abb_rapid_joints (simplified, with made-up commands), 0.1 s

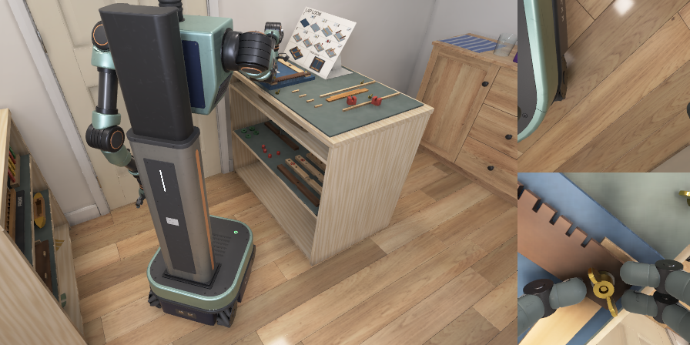R joints 55 -8 52 -5 -107 -171, 659 -164 843, 0 -1 -100, -100 7 0, 23, tips 0 -21 130, 12 19 131, -12 20 131. L joints -32 4 66 0 -35 -89, 80 286 368, 0 6 -100, 3 100 6, 126, tips 0 75 145, 12 -74 147, -12 -74 147. Torso joints 618. Base. Camera -848 -499 1480, 75 20 -62, 26 -97 0
T_ROB_R: MoveAbsJ [55.5,-8.0,51.9,-5.1,-107.5,-170.9], v10, fine, tool0;
T_ROB_R: g_MoveTo 23.3;
T_ROB_R: Set_thumb [0.0,-20.9,129.9];
T_ROB_R: Set_index [11.5,19.2,130.7];
T_ROB_R: Set_middle [-11.5,19.8,131.1];
T_ROB_L: MoveAbsJ [-31.8,4.1,66.1,0.1,-34.5,-89.4], v10, fine, tool0;
T_ROB_L: g_MoveTo 126.1;
T_ROB_L: Set_thumb [0.0,75.1,145.4];
T_ROB_L: Set_index [11.5,-74.1,146.5];
T_ROB_L: Set_middle [-11.5,-74.1,146.5];
Set_torso [617.7];
Set_base [0.0,0.0,0.0];

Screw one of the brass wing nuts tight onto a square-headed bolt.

T_ROB_R: MoveAbsJ [55.5,-8.0,52.0,-5.1,-107.5,-170.7], v10, fine, tool0;
T_ROB_R: g_MoveTo 15.7;
T_ROB_R: Set_thumb [0.0,-13.9,129.9];
T_ROB_R: Set_index [11.5,14.2,130.8];
T_ROB_R: Set_middle [-11.5,13.7,131.1];
Set_base [0.0,-0.1,0.0];
